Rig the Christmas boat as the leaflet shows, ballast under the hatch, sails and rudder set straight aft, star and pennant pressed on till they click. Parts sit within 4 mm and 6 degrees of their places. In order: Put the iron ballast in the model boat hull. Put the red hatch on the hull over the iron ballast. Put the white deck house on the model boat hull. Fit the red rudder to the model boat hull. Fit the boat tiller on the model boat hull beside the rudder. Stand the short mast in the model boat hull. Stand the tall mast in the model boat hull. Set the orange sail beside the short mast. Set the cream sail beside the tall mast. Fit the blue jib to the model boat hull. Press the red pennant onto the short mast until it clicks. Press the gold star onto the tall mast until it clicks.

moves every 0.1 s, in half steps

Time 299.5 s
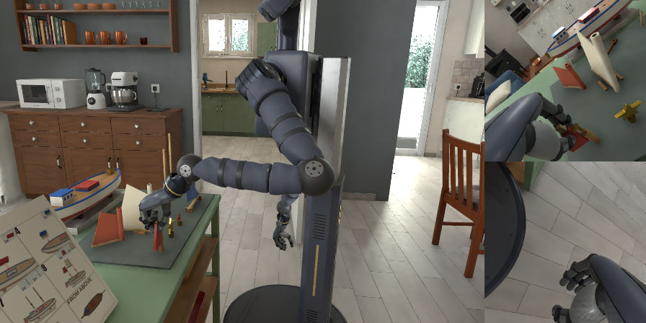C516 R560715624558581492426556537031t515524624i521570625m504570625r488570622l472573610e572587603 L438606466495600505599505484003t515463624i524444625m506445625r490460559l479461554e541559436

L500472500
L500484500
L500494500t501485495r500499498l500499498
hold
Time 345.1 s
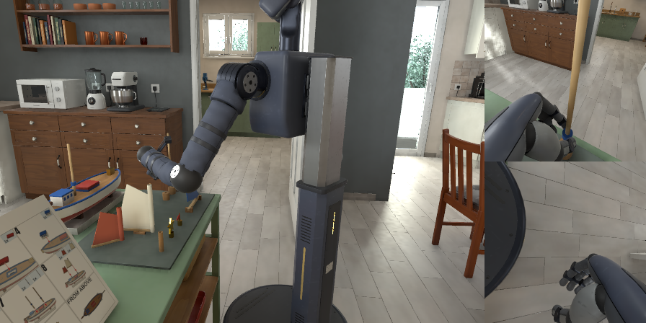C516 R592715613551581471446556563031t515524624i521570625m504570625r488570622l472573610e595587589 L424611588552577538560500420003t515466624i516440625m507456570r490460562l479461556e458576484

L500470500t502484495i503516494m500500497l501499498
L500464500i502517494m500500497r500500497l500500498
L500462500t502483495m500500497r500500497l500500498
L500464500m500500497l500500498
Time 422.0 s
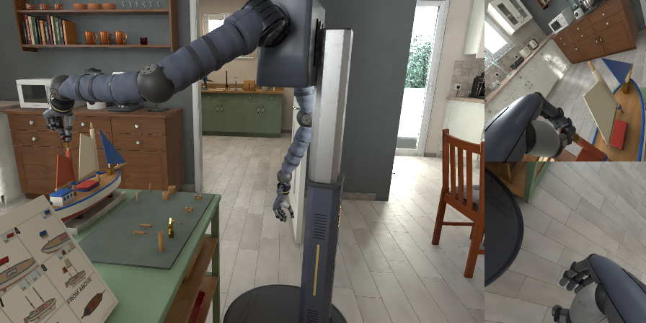C516 R559675625558581494425556536031t515524624i521570625m504570625r488570622l472573610e571547603 L355555521490598517563519425000t515456623i523449625m506447625r490457556l478459551e445508462

L500502500500502500500
hold
L500502500
L500502500500502500500
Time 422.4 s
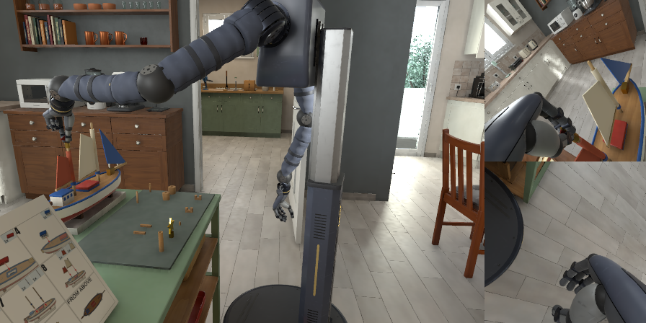C516 R559675625558581494425556536031t515524624i521570625m504570625r488570622l472573610e571547603 L355555521490598517562519424000t515456623i523449625m506447625r490457556l478459551e445508463

Lt501491497i499505498m500504498
L500502500t500497499i500502499m500501499
Lt500501500i500499500m500499500
Lt500502500i500498500m500498500
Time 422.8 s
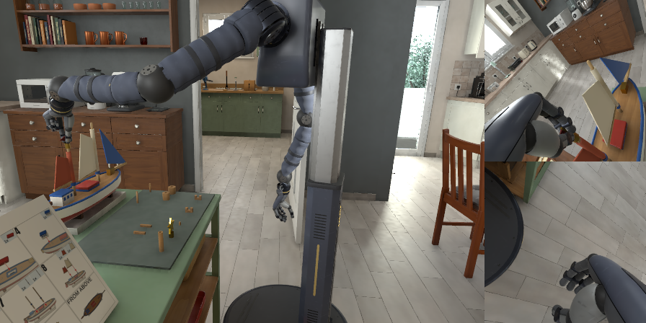C516 R559675625558581494425556536031t515524624i521570625m504570625r488570622l472573610e571547603 L354556521490598517561519423000t516458624i524448625m506445625r490457556l478459551e445508463

Lt500503500i500497500m500497500
Lt500504500i500496500m500496500
Lt500514500i500487500m500488500r500502504l500501504
Lt500517501i500484500m500486500r500501503l500501503
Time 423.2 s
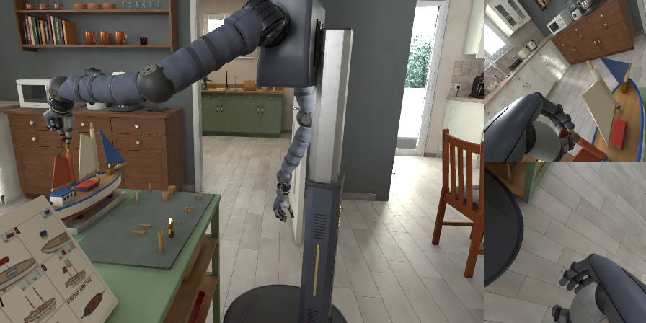C516 R559675625558581494425556536031t515524624i521570625m504570625r488570622l472573610e571547603 L354556521490598517561519423013t516467624i524440625m506437625r490458558l478459553e445508463

Li500486500r500502507l501502506
Lr500501504l500500503
Lr500500504l500500503
Lr500500502l500500502
Lr500500502
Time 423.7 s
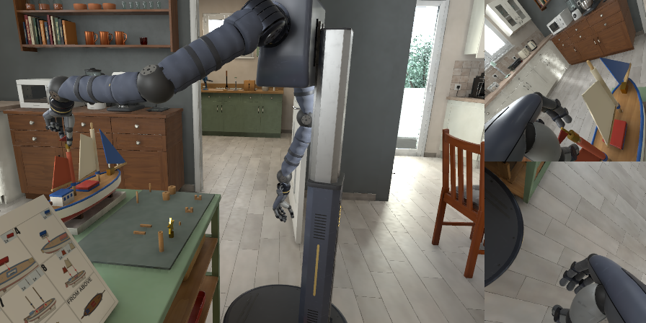C516 R559675625558581494425556536031t515524624i521570625m504570625r488570622l472573610e571547603 L355556521490598517561519423033t515477625i524429625m506429625r490459564l478460558e445508463

hold
Lr500500502l501500501
Lr500501501
Lr500501501
hold
L500500500500502500500l500501501
L500500500500506500500
L500498500500506500500
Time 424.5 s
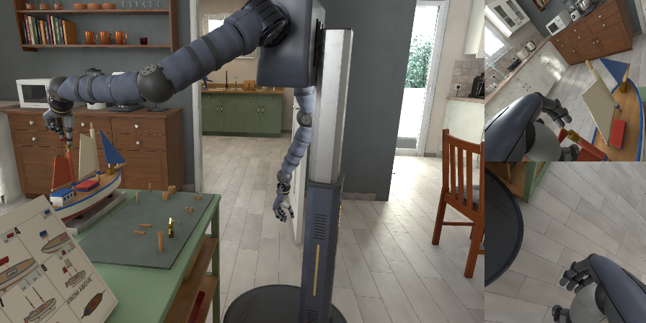C516 R559675625558581494425556536031t515524624i521570625m504570625r488570622l472573610e571547603 L355556521491598517560519422033t515477625i524429625m506429625r490460566l479461560e445508464

L500500500500506500500
L500500500500506500500
L500500500501506502500
L500498500501506502500
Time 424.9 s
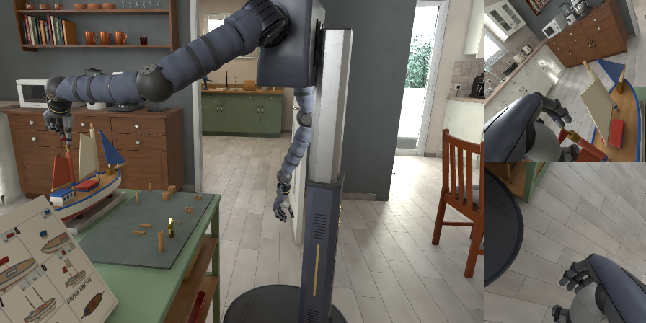C516 R559675625558581494425556536031t515524624i521570625m504570625r488570622l472573610e571547603 L354556521491598518556520420033t515477625i524429625m506429625r490460566l479461560e444507465

L500500500500506500500
L500498500500506500500
L500500500500506500500
L500500500500504500500
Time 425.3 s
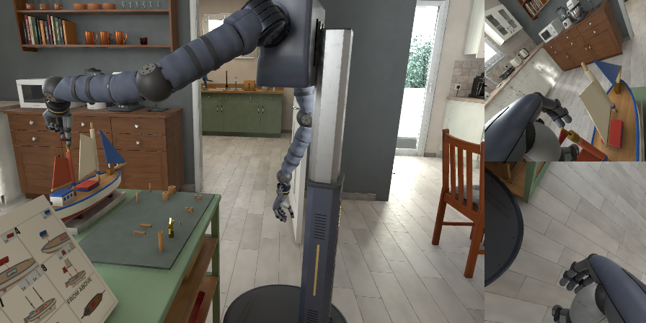C516 R559675625558581494425556536031t515524624i521570625m504570625r488570622l472573610e571547603 L354556521492598519553520417033t515477625i524429625m506429625r490460566l479461560e443507466

L500500500500504500500
L500500500500506500500
L500500500500506500500
L500500500500504500500
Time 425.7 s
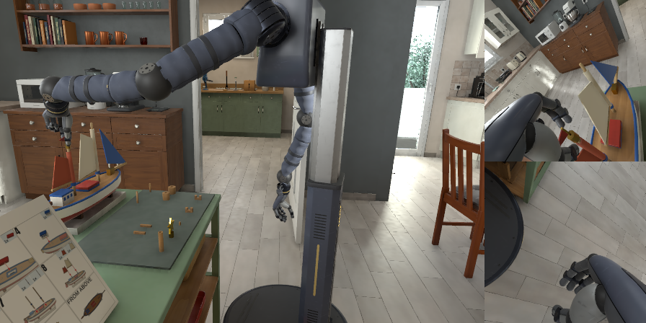C516 R559675625558581494425556536031t515524624i521570625m504570625r488570622l472573610e571547603 L354556521492598519549520415033t515477625i524429625m506429625r490460566l479461560e442507467

L500500500500504500500
hold
hold
hold
Lt500494500i500505500m500505500
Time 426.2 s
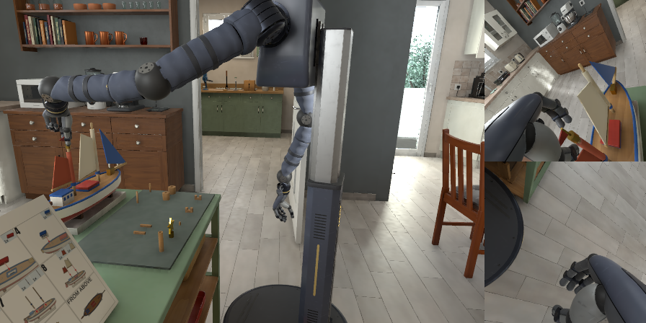C516 R559675625558581494425556536031t515524624i521570625m504570625r488570622l472573610e571547603 L354556521493598519548520415033t515477625i524429625m506429625r490460566l479461560e442506468

hold
Li500505500m500505500
Lt500495500i500505500m500505500
Lt499496500i500505500m500505500
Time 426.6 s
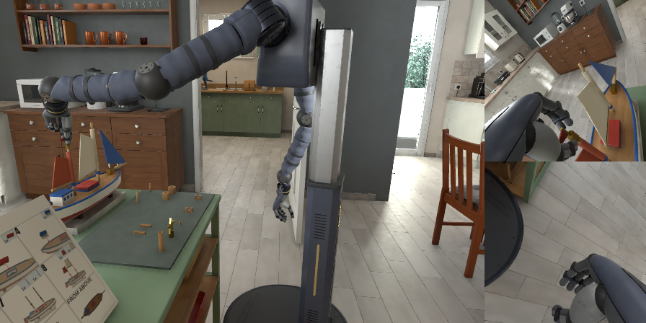C516 R559675625558581494425556536031t515524624i521570625m504570625r488570622l472573610e571547603 L354556521493598519548520415019t516470625i524436625m506436625r490460566l479461560e442506468

Lt499496500i500505500m500505500
Lt500495500i500505500m500505500
Lt500495500i500505500m500505500
Lt500495500i500505500m500505500
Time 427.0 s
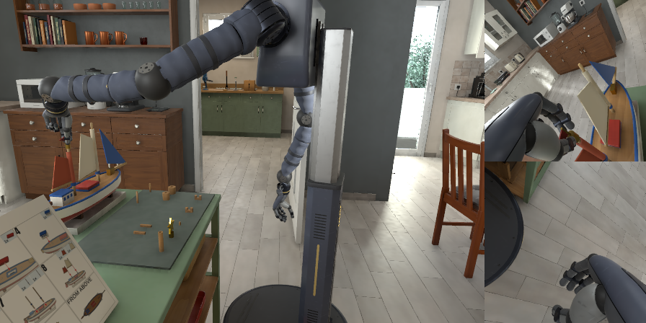C516 R559675625558581494425556536031t515524624i521570625m504570625r488570622l472573610e571547603 L354556521493598519548520415007t515464625i524442625m506442625r490460566l479461560e442506468

Lt500495500i500505500m500505500
Lt500495500i500505500m500505500
Lt500495500i500506500m500505500
Lt500495498i499503499m500503499
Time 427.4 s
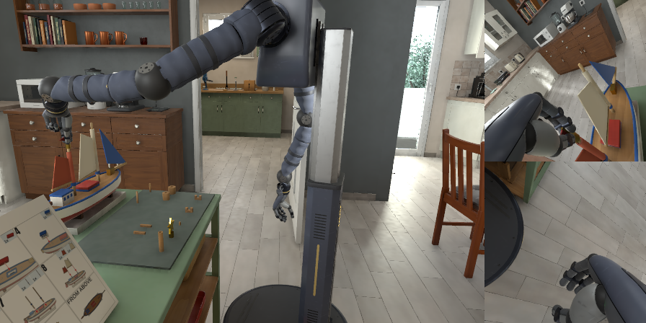C516 R559675625558581494425556536031t515524624i521570625m504570625r488570622l472573610e571547603 L354556521493598519548520415000t515460625i524448626m507447626r490460566l479461560e442506468

L500500500500498500500t501490496i499504498m499504497r500500498l500499498
L500500500500496500500t501486494i498505497m499507496r500500497l501500497
L500500500500494500500m499507496r500500497l501500497
L500500500500494500500r500500497l501499497
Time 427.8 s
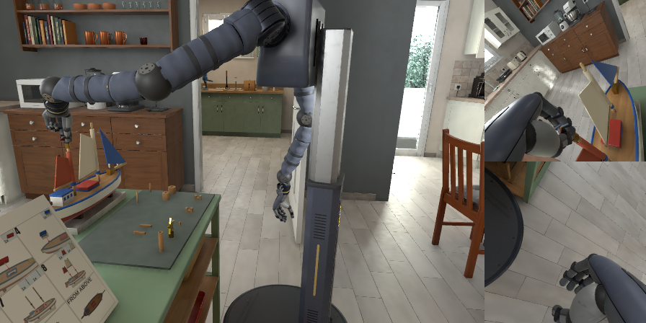C516 R559675625558581494425556536031t515524624i521570625m504570625r488570622l472573610e571547603 L354556521492598519551520416000t516457623i523450624m506447625r490460563l479461557e443507467

L500500500499494498500t500490496m500507496r500500497l501500497
L501498502500496500500r500500497l500500498
L501498502500496500500r500500497l500500498
L500500500500494500500r500499497l500500498
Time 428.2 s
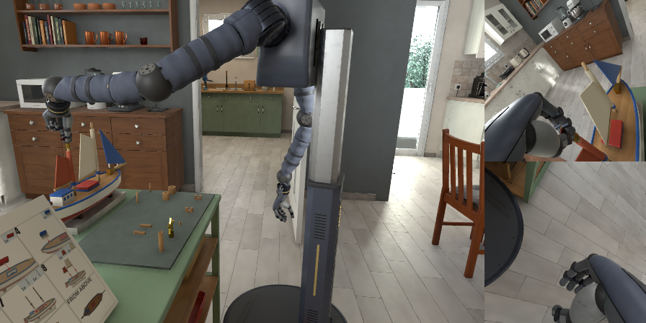C516 R559675625558581494425556536031t515524624i521570625m504570625r488570622l472573610e571547603 L354556521492598518554520418000t516457623i523451624m507447625r490460559l479461554e443507466

L500500500500494500500
L502500499500496500500r500499498l500499498
L502500499500496500500
L500498500500494500500
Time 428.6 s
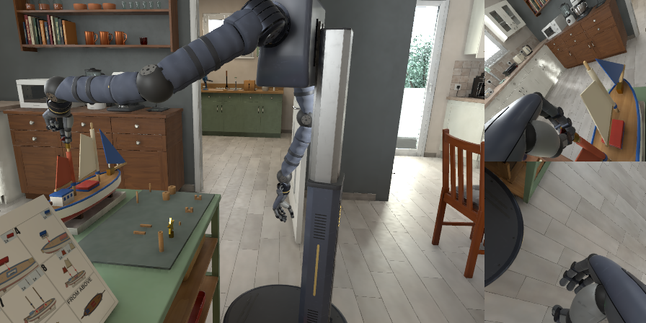C516 R559675625558581494425556536031t515524624i521570625m504570625r488570622l472573610e571547603 L354556521491598518557520420000t516457623i523451624m507447625r491459557l479460552e444508465

L501498502500494500500r499499499l500499499
L500498500500494500500
L500500500500496500500
L501500502500496500500r500498499l500499500e499496493
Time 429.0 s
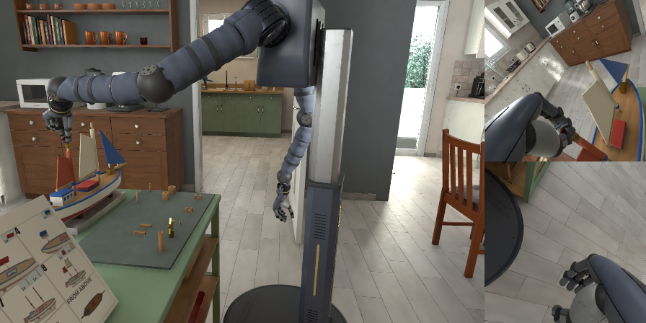C516 R559675625558581494425556536031t515524624i521570625m504570625r488570622l472573610e571547603 L354556521491598518560520422000t516457623i523451624m507447625r490458556l478459551e445508464

L501500502500496500500
hold
L500500500500498500500
L500500500
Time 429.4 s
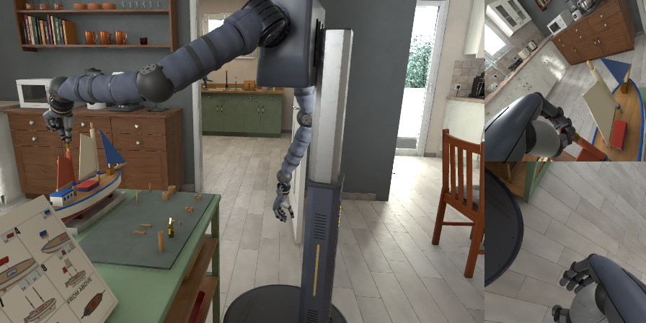C516 R559675625558581494425556536031t515524624i521570625m504570625r488570622l472573610e571547603 L354556521490598518561520424000t516457623i523451624m507447625r490457556l478458551e445507463

hold
hold
Lt499495498i500501499m499504498
Lt501500500i500501500m500501500
Lt500502500i500498500m500499500
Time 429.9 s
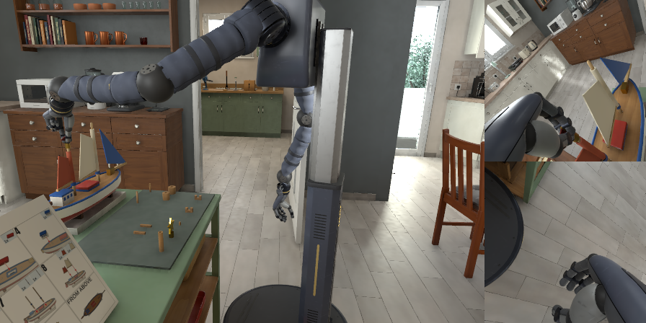C516 R559675625558581494425556536031t515524624i521570625m504570625r488570622l472573610e571547603 L354556521490598517561520424000t516457623i523451624m506447625r490457556l478458551e445507463

Lt500503500i500496501m500497500
Lt499503499i500495500m500496499
Lt499508500i501491500m500491499r500501502l500501501
Lt499517501i501481501m500482500r500504504l501502505
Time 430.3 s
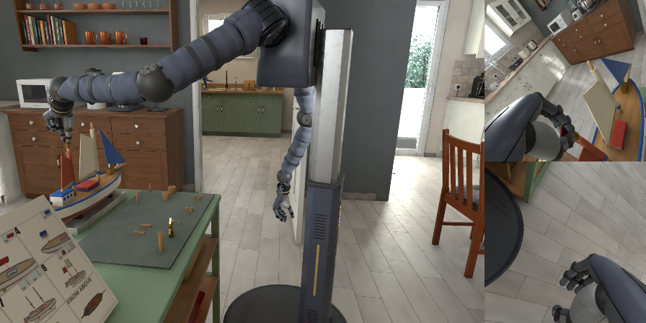C516 R559675625558581494425556536031t515524624i521570625m504570625r488570622l472573610e571547603 L354556521490598517561520424003t516462623i523446624m506442624r490457556l478458551e445507463

Li501479500m500481500r500501505l500501503
Li500487501m500490501r500501503l501501506
Lt500504500i500497500m500499500r500499504l501501504
Li500502501m500503500
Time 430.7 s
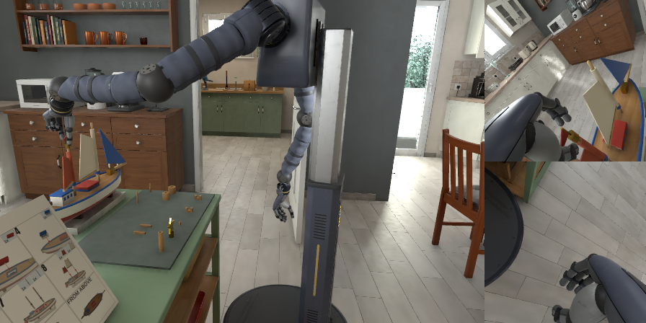C516 R559675625558581494425556536031t515524624i521570625m504570625r488570622l472573610e571547603 L354556521490598517561520424035t515476624i524427625m507426625r490459561l479460557e445507463

Lm500503500r500499503l500500502
Lr500500502l500500501
hold
Lr500501501
Lr500501501
hold
L500500500500496500500
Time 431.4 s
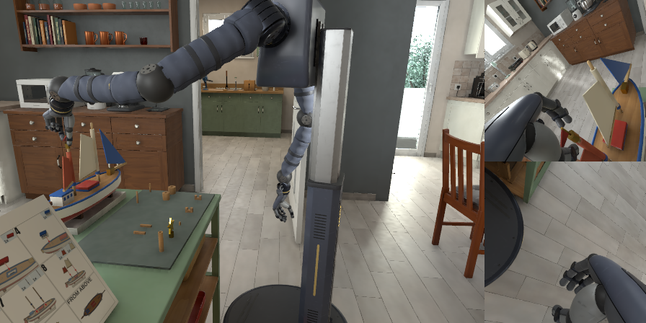C516 R559675625558581494425556536031t515524624i521570625m504570625r488570622l472573610e571547603 L354556521490598517561520424033t515477624i524429626m506429625r490460565l479461559e445507463

L502498499499488498500r500500501
L500498497498478494500
L500498497498470494500
L499498498498466494500
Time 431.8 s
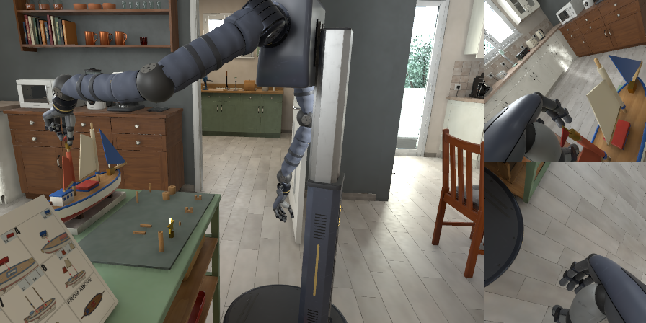C516 R559675625558581494425556536031t515524624i521570625m504570625r488570622l472573610e571547603 L354555521491598515573517433033t515477624i524429626m506429625r490460566l479461559e445507460

L500498497498466494500
L499498498498466494500
L499498498496466493500
L499498498498466494500
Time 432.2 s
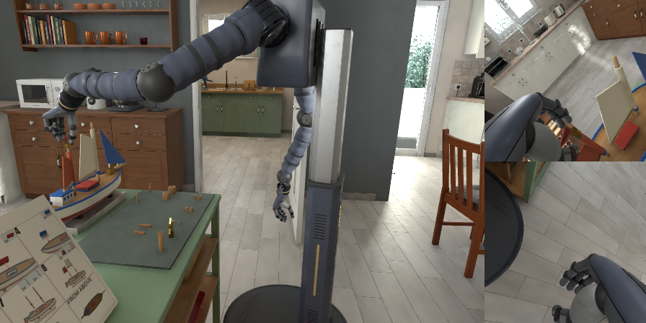C516 R559675625558581494425556536031t515524624i521570625m504570625r488570622l472573610e571547603 L354555520492599510588512453033t515477624i524429626m506429625r490460566l479461559e446507460

L499496498498468494500
L500498497498470494500
L499496498496470495500
L499498498496470495500
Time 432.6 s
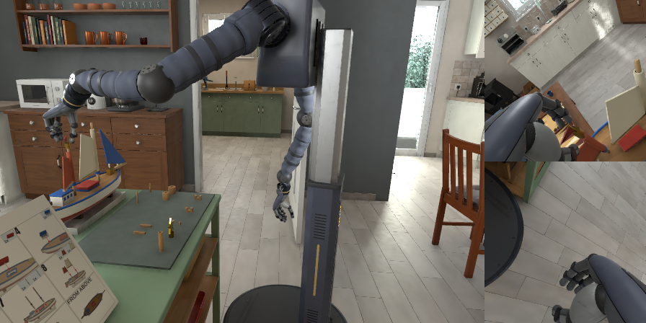C516 R559675625558581494425556536031t515524624i521570625m504570625r488570622l472573610e571547603 L354555519494600507596507475033t515477624i524429626m506429625r490460566l479461559e445508462

L499498498498472494500
L499498498498472494500t500496500i500506500m500505500
L499498498499472496500
L499498498497474497500t500496500i500506500m500505500
